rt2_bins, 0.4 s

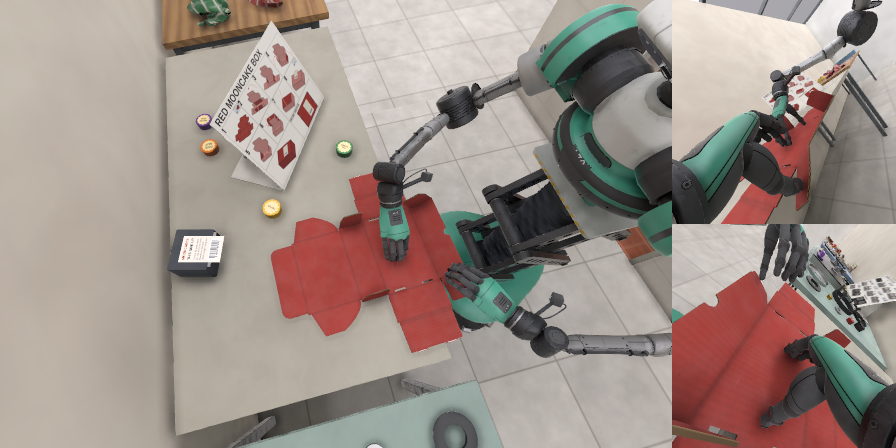R 505 -4 795, 3 3 -100, -1 100 3, 96, tips 15 -12 123, 21 104 125, 5 102 124, -13 105 121, -28 102 103. L 378 159 833, 36 -56 -74, -39 63 -67, 76, tips 15 -2 124, 21 -92 126, 4 -92 125, -12 -93 122, -27 -94 107. Base. Camera 717 283 1639, -6 -40 -91, -98 22 -3

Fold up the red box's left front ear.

0 128 128 128 128 128 128 0 128 129 128 128 128 128 128 129 128 128 128 128 128 128 128 130 120 127 128 127 128 53 128 128 128 128 128 128 128 128 128 128 128 128 128 128 128 128 128 128
